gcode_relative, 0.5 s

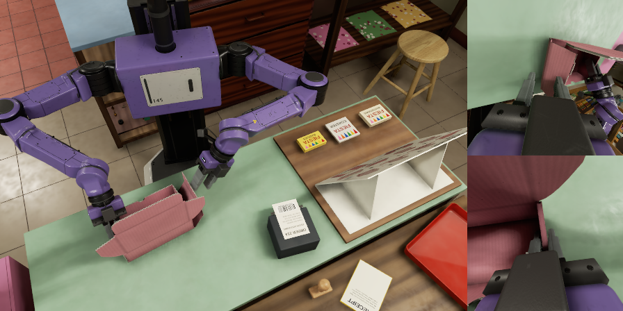R 589 -227 41, 65 12 -75, 31 -94 12, 16. L 491 39 107, 18 -52 -84, 27 -79 55, 41. Base. Camera 1047 30 1031, -57 11 -82, 20 98 -1

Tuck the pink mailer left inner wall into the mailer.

T1 G91 G1 X0.0 Y0.0 Z0.0 A0.0 B0.0 C0.0 S11.7
T2 G91 G1 X15.2 Y-46.0 Z-16.9 A-2.9 B-0.6 C0.0 S51.5
